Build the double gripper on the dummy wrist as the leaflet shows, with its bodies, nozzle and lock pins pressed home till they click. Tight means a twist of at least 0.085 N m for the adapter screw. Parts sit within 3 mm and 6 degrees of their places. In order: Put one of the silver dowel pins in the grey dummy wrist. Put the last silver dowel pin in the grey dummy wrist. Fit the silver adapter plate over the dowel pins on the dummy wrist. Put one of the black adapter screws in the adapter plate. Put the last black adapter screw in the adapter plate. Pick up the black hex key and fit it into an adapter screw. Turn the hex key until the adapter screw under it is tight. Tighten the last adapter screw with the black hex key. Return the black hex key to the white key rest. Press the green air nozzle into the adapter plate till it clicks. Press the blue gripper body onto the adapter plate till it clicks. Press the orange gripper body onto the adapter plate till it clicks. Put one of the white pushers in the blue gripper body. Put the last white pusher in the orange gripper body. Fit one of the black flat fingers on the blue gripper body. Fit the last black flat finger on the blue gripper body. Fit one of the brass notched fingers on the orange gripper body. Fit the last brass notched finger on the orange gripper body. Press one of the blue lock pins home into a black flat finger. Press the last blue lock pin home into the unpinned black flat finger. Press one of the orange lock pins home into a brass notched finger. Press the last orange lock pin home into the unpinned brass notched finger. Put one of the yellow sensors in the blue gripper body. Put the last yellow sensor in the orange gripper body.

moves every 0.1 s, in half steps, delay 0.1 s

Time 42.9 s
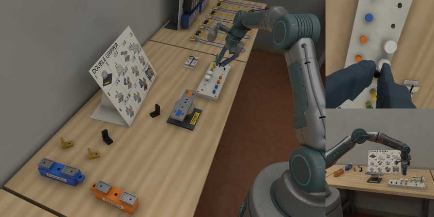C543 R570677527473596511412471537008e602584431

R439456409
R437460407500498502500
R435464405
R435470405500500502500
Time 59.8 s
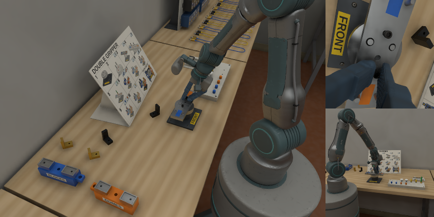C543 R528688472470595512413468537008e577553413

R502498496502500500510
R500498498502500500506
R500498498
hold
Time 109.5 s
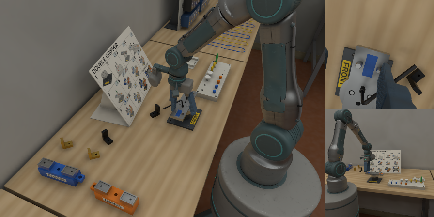C543 R515684453501600500408501539072e566554408

R504498583
R532496580
R566496561
R589496537
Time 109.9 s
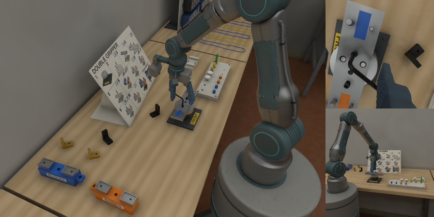C543 R518684468500600499408500539072e565556415

R590498507
R578498482
R562498458
R550498441
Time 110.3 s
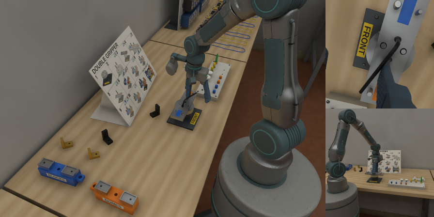C543 R535684469499600499408499539072e573553414

R528498422
R503498414
R468498416
R441498430
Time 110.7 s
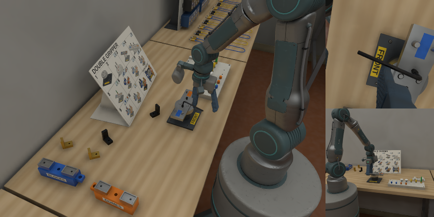C543 R537684451500600500408500539072e579550402

R418498458
R411498487
R418498514
R434498534
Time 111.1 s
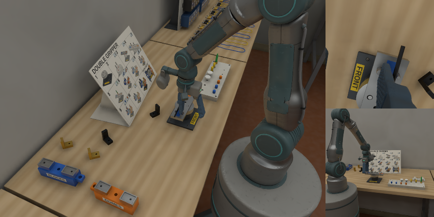C543 R522684446501600500408501539072e573551402

R454498556
R470498575
R498498582
R528498581
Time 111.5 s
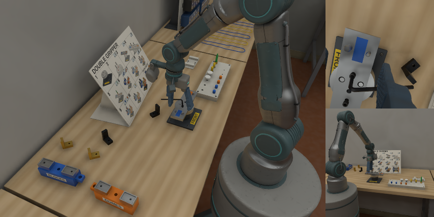C543 R513684459500600499408501539072e565554410

R562496564
R584496543
R589496511
R582498486
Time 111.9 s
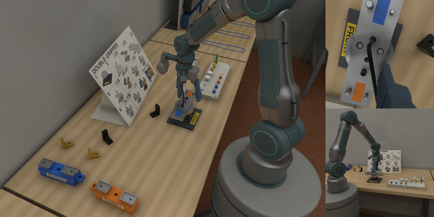C543 R526684471499600499408500539072e568555416

R566498460
R552498443
R530498425
R507498414
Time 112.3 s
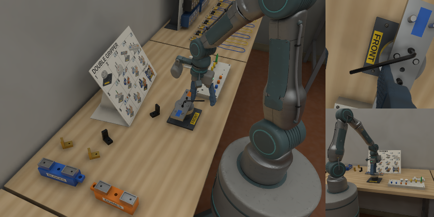C543 R539684463499600499408499539072e576552410

R474498415
R445498426
R420498454
R409498483
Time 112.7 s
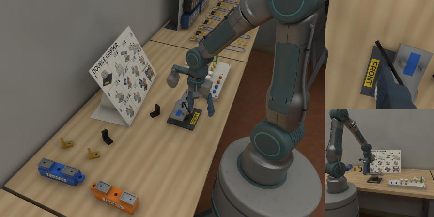C543 R532684447500600500408500539072e578550401

R416498512
R433498529
R453498552
R469498571
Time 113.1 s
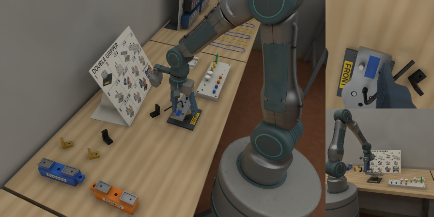C543 R516684450501600500408501539072e569552405

R494498584
R522498583
R558498566
R582496546
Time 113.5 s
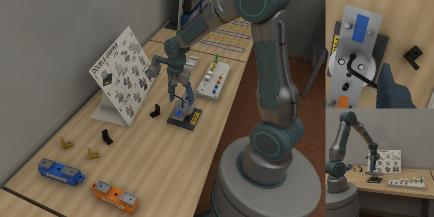C543 R517684467500600499408501539072e564556415

R589496517
R581498490
R568498465
R556498445
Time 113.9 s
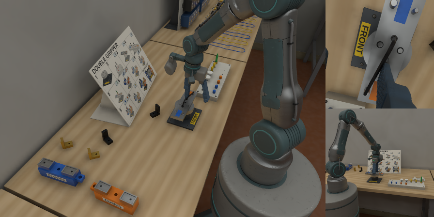C543 R535684468499600499408499539072e574553413

R535498427
R512498415
R478498413
R449498425
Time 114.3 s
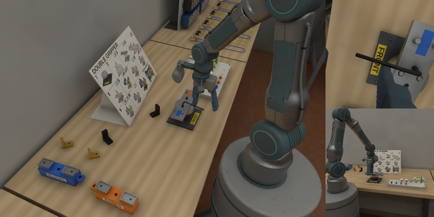C543 R539684454500600500408500539072e578550404

R422498452
R412498477
R439498492
R476498498
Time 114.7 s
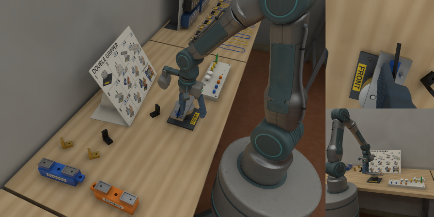C543 R524684446501600500408501539072e574550402

hold
hold
hold
hold
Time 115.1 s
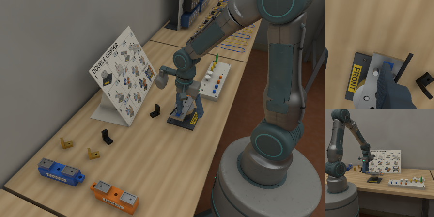C543 R523684446500600500408500539072e572551403

R479498508
R460498522
R451500547
R461498568
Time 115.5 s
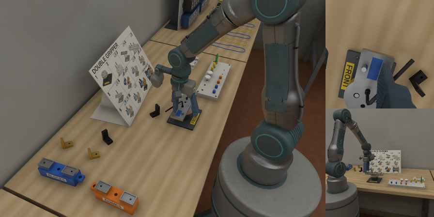C543 R517684449500600499408501539072e569552405

R488498583
R518496586
R555496574
R583496552
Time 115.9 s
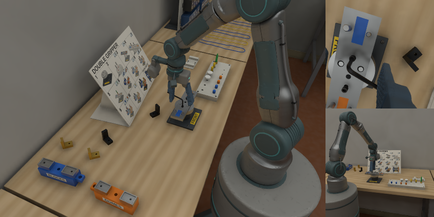C543 R516684466500600499408501539072e564556414

R593498519
R588498489
R572498459
R558498439
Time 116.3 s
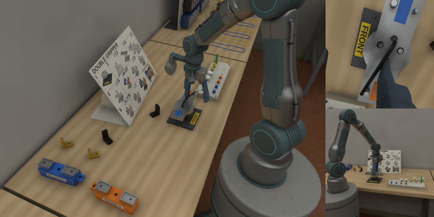C543 R536684468499600499408499539072e574553412

R534498423
R508498416
R480498422
R460498434
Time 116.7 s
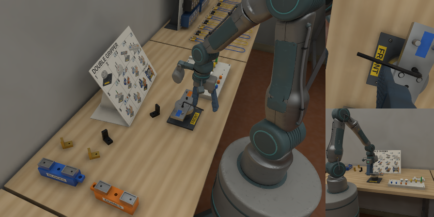C543 R539684454499600500408500539072e579550404

R444498452
R439498470
R443498488
R452498499
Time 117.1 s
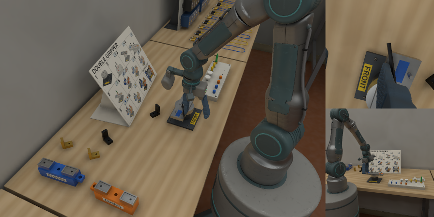C543 R528684445501600500408501539072e576550401

R470498501
hold
R494498499
hold
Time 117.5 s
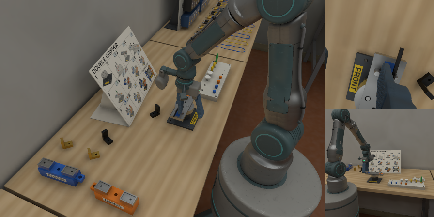C543 R523684445501600500408501539072e572551403

R496496500
R500490496
R507484495
R513478491
R515470491502500500500
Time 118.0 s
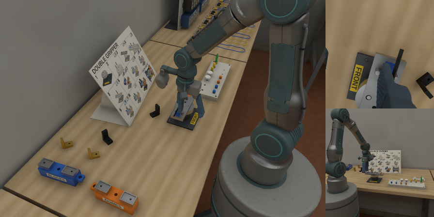C543 R524682445500600500408500539072e574550402

R512454501504500498500
R501438512509500495500
R483446530515500493500
R468468541517500492500
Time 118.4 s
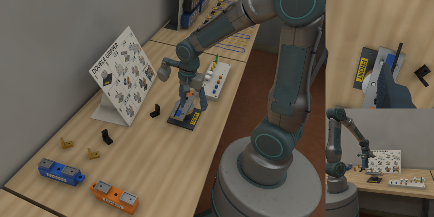C543 R525672446502600504408500539072e580549396

R475502534513502493500
R488526519
R501524506502500500500
hold
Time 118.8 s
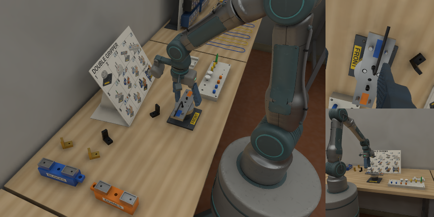C543 R520674452506599511408501540072e575550399

hold
hold
R500502500498500498460
R498504502494500495460
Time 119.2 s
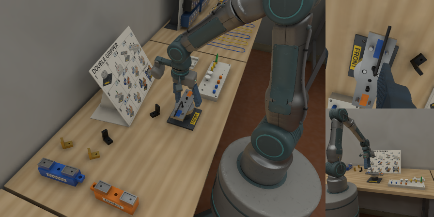C543 R521674452506599511408501540072e575550399

R498506502493500493460
R500504502493500493460
R502504502493498493468
R500504502492498495500
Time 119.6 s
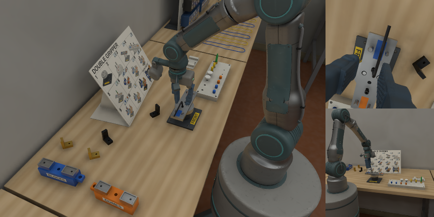C543 R520676453511599506408507539027e571551402

R498506502492500495500
R500508502495500493500
R502516500496500496500
R506524499
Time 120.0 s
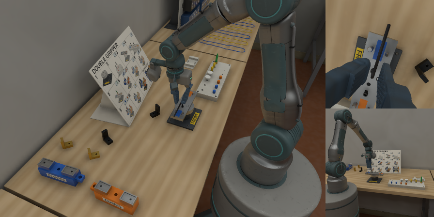C543 R520678454515599502409513538016e567553406

R508528499
R508524499
R508518497
R508510497
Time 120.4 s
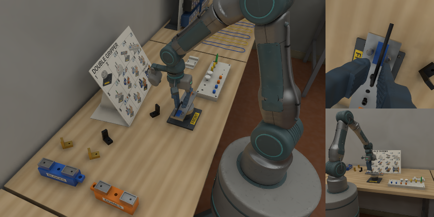C543 R521684454515599501409513538016e565554409

hold
hold
hold
R502498498500500500484
hold
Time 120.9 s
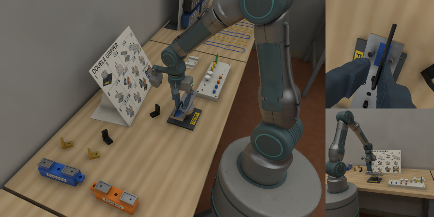C543 R522685454515599501409513538016e564554409

hold
hold
hold
hold
R500486498
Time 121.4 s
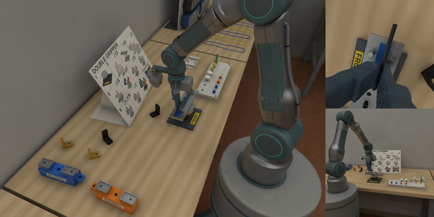C543 R522685453515599501409513538004e564554409

R498472500
R499454514500500502500
R503446532500500504500
R512450563499500508500
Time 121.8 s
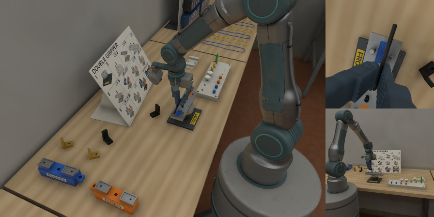C543 R521680454514599501409513538004e567553407

R519466588499500512500
R524488603499500514500
R526506599501500514500
R521522576501500510500
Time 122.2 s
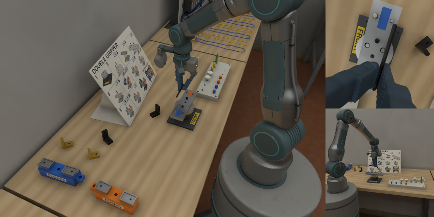C543 R524673471506600499408506538004e570553412

R515528548501500506500
R506518521
R502504504502500502500
R500498496
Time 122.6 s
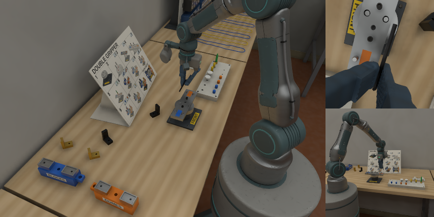C543 R527678483501600499408501538004e570556420

hold
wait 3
R500496496
hold
hold
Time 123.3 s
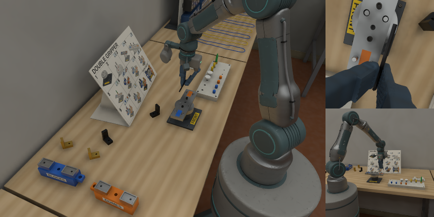C543 R527677483500600499408500538004e570556420

hold
R499486488500514500500
R496476478502526500500
R495470469502534500500
R495472469500534500500
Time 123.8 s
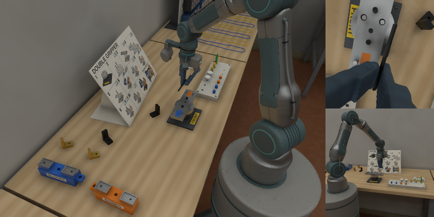C543 R527675481500600500412500547004e571555417

R497476470500536502500
R497480470500536502500
R497486470500536502500
R497496470500536500500
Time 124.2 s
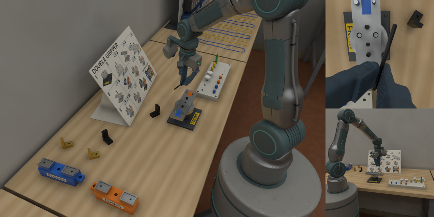C543 R526670474499600501429499570004e574552410

R497514472500534500500
R496530476500530500500
R498542482500520500500
R499542492
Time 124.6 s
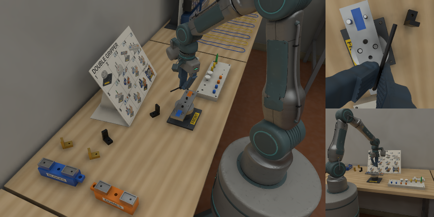C543 R525675469500600501447499585004e572553410

R502526496
R502508498
hold
hold
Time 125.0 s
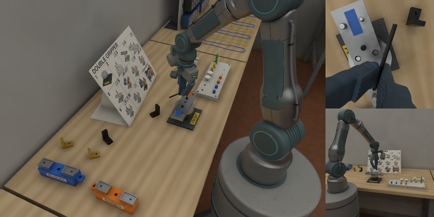C543 R525680469500600501449499586004e571553412

R500504500502502502500
R500510500
R502510498
R502506498
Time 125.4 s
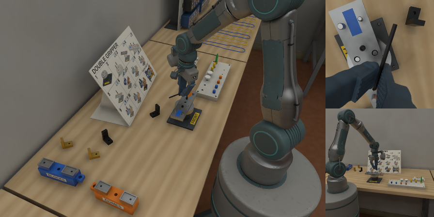C543 R525681469499600501449498586004e571553412

R502506498
R500506498
hold
hold
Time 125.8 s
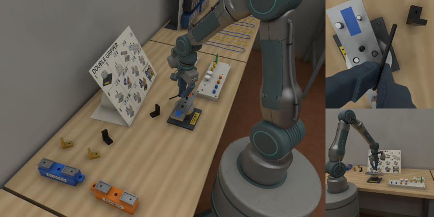C543 R525683469499600502449498586004e570554413

hold
R500498500500516500500
R500498504500530500500
R500498504500538500500
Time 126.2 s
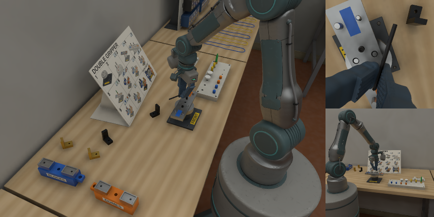C543 R525683470499600502456498590004e570554414

R500498504500538500500
R500498504500538500500
R500498504500536500500
R500498502500522500500
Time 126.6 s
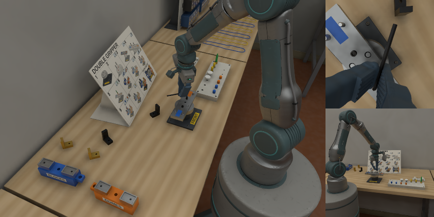C543 R525683471500600502482498598004e569555415

R500498500500508500500
hold
hold
R500498498500500500512
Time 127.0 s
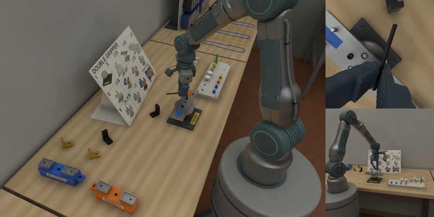C543 R525683471500600502489498599004e569555415

hold
hold
hold
R502498500
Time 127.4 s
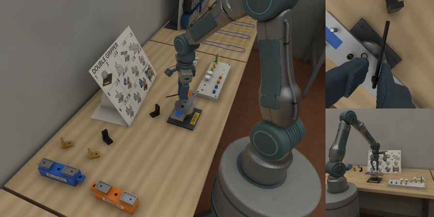C543 R524683471500600502489498599018e569555415

R502498504
R501492506
R500482504
R500470500
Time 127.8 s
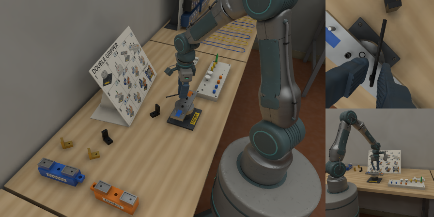C543 R525682473500600501489499599018e569555416

R500460498
R500462496
R500478498
hold
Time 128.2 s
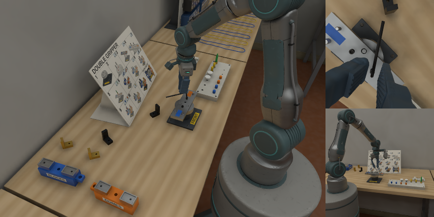C543 R524675473500600502489498599018e571553412

hold
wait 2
R502498496
hold
R502498498
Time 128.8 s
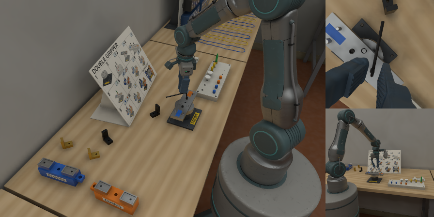C543 R524675473500600502489499599018e571553412

hold
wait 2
R500482496500500500540
R497468492500500500540
R489468473500498500540
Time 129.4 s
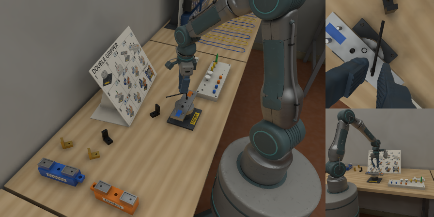C543 R525674473500600501489499599018e572553412

R478486456498498500538
R475520451
R478552460496498500500
R488564477
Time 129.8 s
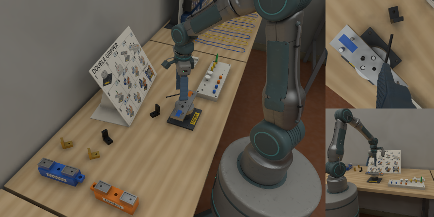C543 R521672465501600501488499599072e572552408

R497558492
R502534496
hold
hold
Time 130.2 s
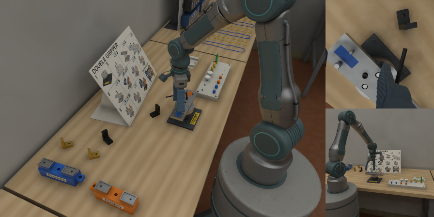C543 R519684463501600499487501599072e567555413

hold
R496498518
R493498533
R492498537500502500500
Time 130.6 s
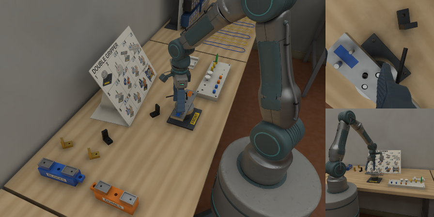C543 R519684464500600500487500599072e566555413

R496498536
R505496549
R520498560
R544498563
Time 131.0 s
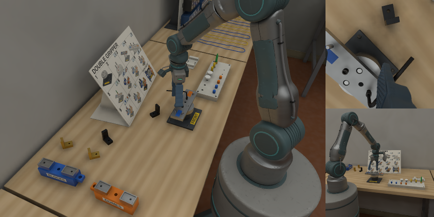C543 R518684473501600499488501599072e564557419

R565498551
R584496522
R589496491
R581498454
